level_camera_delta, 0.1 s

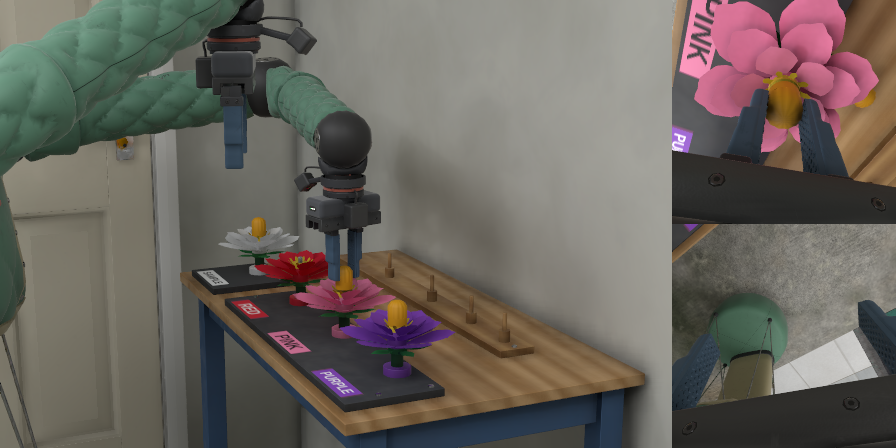R -122 203 1344, 0 100 0, 4 0 -100, 110. L 9 448 1700, 0 100 0, 83 0 55, 26. Camera 565, 0 21 98, 100 1 0

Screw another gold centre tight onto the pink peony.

R500500500500500500500 L500500500500477500510
